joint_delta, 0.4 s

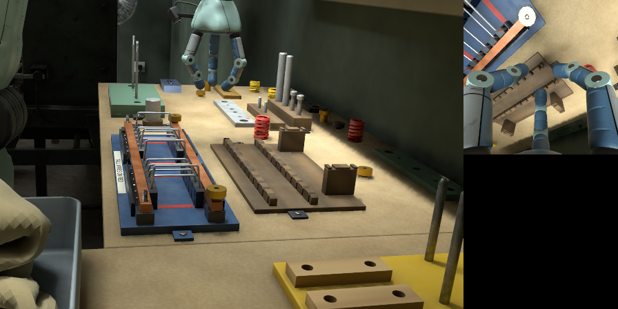R joints 8 -10 98 2 78 -29, 393 -46 127, 0 0 -100, 94 34 0, 36, tips 0 -26 146, 23 13 146, -22 13 147. Torso joints 21. Base. Camera 171 -1050 304, 25 92 -30, 97 -24 7

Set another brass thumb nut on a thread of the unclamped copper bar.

R539545465508463436500t500499500i501500500m500501500
